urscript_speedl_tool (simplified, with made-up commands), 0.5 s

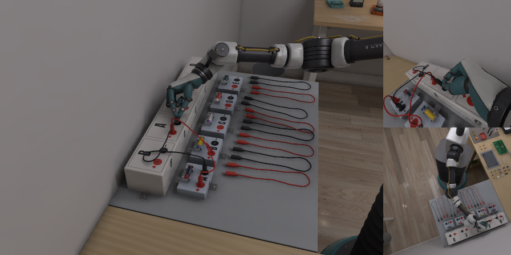R -54 643 867, -10 65 -75, -99 -12 2, 0, tips 15 43 124, 20 52 125, 6 44 72, -10 40 64, -21 39 58. Base. Camera 1576, -1 63 78, 100 2 0

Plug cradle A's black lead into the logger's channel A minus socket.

speedl(in_tool([0.009, 0.001, -0.009, 0.01, 0.02, 0.02]), a=5)
rq_move(235)
set_thumb([-0.003, -0.052, 0.010])
set_index([-0.007, 0.051, 0.011])
set_middle([0.000, 0.000, 0.004])
set_ring([0.000, -0.001, 0.001])
set_little([0.000, 0.000, 0.005])
set_base([0.000, 0.000, 0.000])
